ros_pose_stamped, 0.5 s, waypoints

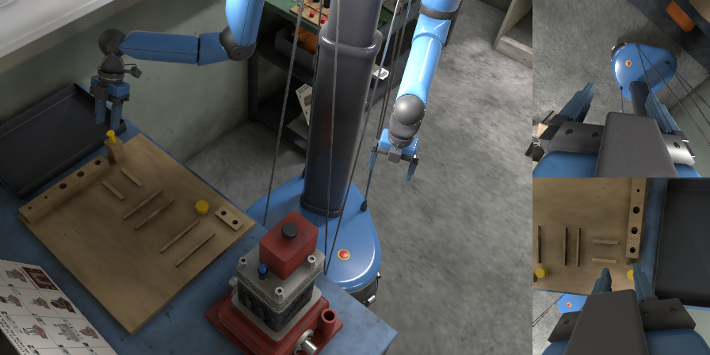R 339 -551 955, 41 -4 -91, -12 -99 -1, 40. L 160 216 892, 0 0 -100, 0 -100 0, 94. Base. Camera 1188 216 2040, -59 -21 -78, -35 93 2
right_pose: {position: {x: 0.3393, y: -0.5510, z: 0.9547}, orientation: {x: 0.975, y: -0.061, z: 0.211, w: 0.009}}
right_gripper: {position: 0.0399}
left_pose: {position: {x: 0.1602, y: 0.2164, z: 0.8915}, orientation: {x: 1.000, y: -0.001, z: 0.001, w: 0.002}}
left_gripper: {position: 0.0940}
base: {forward: 0.0000, left: 0.0000, turn_left: 0.000}

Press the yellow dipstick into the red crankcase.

right_pose: {position: {x: 0.3223, y: -0.5682, z: 0.9207}, orientation: {x: 0.975, y: -0.062, z: 0.211, w: 0.012}}
left_pose: {position: {x: 0.1604, y: 0.2164, z: 0.8913}, orientation: {x: 1.000, y: -0.001, z: 0.001, w: 0.001}}
base: {forward: 0.0000, left: -0.0002, turn_left: 0.000}
